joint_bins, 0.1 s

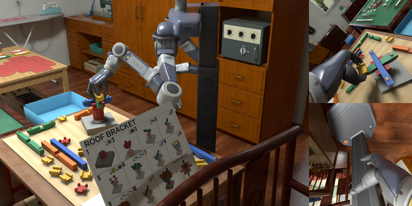R joints -3 -34 9 112 39 -115 77, 85 -82 763, -42 90 -13, -31 -27 -91, 96, tips 15 -12 123, 21 106 124, 4 106 125, -13 107 122, -28 104 102. L joints 96 64 -70 127 49 -95 44, 372 403 991, 2 1 -100, -86 -51 -2, 31, tips 15 -23 124, 24 -68 126, 6 -69 125, -10 -42 56, -22 -42 51. Torso joints 558. Base. Camera -141 1844 1606, 16 -90 -40, -99 -16 -3

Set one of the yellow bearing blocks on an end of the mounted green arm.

128 128 128 128 128 128 128 255 128 128 128 128 128 128 128 128 128 128 128 128 128 128 128 127 128 128 128 127 127 130 44 128 128 128 128 128 128 128 128 128 128 128 128 128 128 128 128 128 128 128
